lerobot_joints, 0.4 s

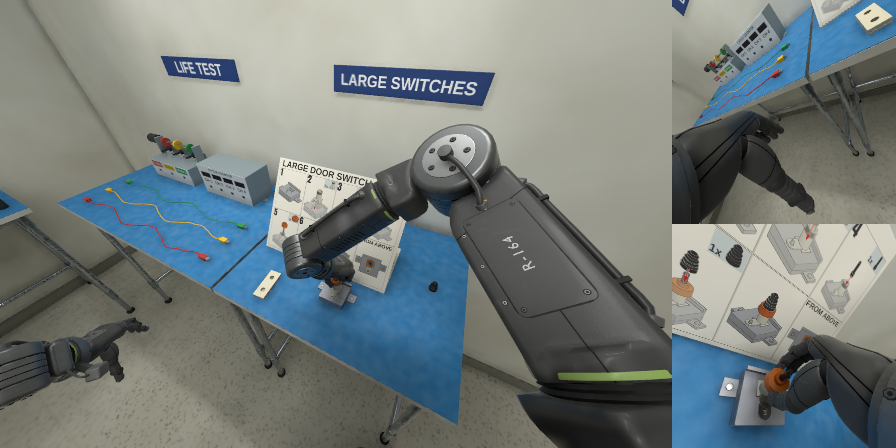R joints 109 5 -133 99 85 -80 153, 501 -87 61, 0 0 -100, 47 -88 0, 24, tips 12 20 104, 20 58 106, 5 56 105, -8 36 47, -18 35 43. L joints -10 103 -27 123 32 -28 73, 416 387 36, 0 0 -100, -100 0 0, 81, tips 13 10 103, 18 -89 104, 3 -90 105, -11 -90 102, -24 -88 86. Torso joints 730. Base. Head -10 40. Camera 150 -25 565, 75 -13 -65, -17 -99 -1
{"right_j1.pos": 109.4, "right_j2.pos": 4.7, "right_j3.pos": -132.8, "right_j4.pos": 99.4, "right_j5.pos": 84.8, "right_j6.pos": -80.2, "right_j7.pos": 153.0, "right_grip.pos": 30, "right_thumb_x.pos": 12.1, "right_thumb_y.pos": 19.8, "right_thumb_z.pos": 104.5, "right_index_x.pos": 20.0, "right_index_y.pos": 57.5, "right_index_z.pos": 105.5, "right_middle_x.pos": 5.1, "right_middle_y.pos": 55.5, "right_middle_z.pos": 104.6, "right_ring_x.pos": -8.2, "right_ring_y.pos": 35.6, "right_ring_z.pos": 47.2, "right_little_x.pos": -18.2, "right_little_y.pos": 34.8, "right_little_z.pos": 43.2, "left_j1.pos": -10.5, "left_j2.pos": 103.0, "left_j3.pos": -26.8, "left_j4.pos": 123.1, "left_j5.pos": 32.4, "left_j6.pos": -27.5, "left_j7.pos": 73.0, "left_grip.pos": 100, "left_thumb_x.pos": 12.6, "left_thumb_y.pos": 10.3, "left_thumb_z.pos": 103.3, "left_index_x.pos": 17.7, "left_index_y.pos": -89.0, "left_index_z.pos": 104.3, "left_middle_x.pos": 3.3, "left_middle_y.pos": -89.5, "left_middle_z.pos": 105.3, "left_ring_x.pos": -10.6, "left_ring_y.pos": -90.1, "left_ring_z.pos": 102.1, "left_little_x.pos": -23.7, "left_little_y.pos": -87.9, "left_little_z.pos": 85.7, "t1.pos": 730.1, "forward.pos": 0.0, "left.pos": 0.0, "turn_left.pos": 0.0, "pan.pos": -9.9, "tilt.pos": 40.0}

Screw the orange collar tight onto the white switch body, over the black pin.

{"right_j1.pos": 112.4, "right_j2.pos": 14.1, "right_j3.pos": -135.7, "right_j4.pos": 114.1, "right_j5.pos": 58.7, "right_j6.pos": -66.5, "right_j7.pos": 132.6, "right_grip.pos": 38, "right_thumb_x.pos": 12.4, "right_thumb_y.pos": 16.9, "right_thumb_z.pos": 104.7, "right_index_x.pos": 19.7, "right_index_y.pos": 61.1, "right_index_z.pos": 105.6, "right_middle_x.pos": 5.0, "right_middle_y.pos": 59.7, "right_middle_z.pos": 104.7, "right_ring_x.pos": -8.2, "right_ring_y.pos": 34.4, "right_ring_z.pos": 47.2, "right_little_x.pos": -18.0, "right_little_y.pos": 34.8, "right_little_z.pos": 43.3, "left_j1.pos": -10.4, "left_j2.pos": 103.0, "left_j3.pos": -26.8, "left_j4.pos": 123.2, "left_j5.pos": 32.3, "left_j6.pos": -27.6, "left_j7.pos": 73.0, "left_grip.pos": 100, "left_thumb_x.pos": 12.6, "left_thumb_y.pos": 10.3, "left_thumb_z.pos": 103.3, "left_index_x.pos": 17.8, "left_index_y.pos": -89.0, "left_index_z.pos": 104.3, "left_middle_x.pos": 3.3, "left_middle_y.pos": -89.5, "left_middle_z.pos": 105.3, "left_ring_x.pos": -10.6, "left_ring_y.pos": -90.1, "left_ring_z.pos": 102.1, "left_little_x.pos": -23.7, "left_little_y.pos": -87.9, "left_little_z.pos": 85.8, "t1.pos": 730.2, "forward.pos": -0.1, "left.pos": 0.0, "turn_left.pos": 0.0, "pan.pos": -10.0, "tilt.pos": 40.0}
